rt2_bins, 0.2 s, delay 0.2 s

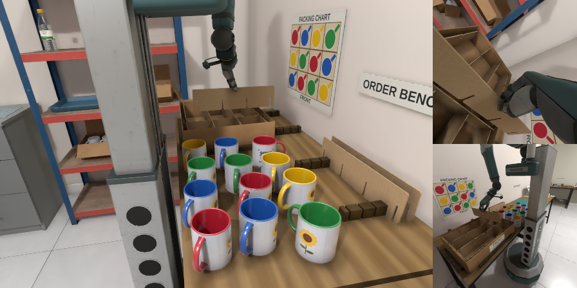R 225 382 214, 30 3 -95, 5 100 5, 0, tips 13 41 124, 21 51 125, 6 55 125. Base. Camera 66 -671 442, 7 91 -41, 99 -9 -5

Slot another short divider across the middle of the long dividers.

0 111 156 126 126 128 142 254 129 128 128 128 128 128 128 130 129 128 128 128
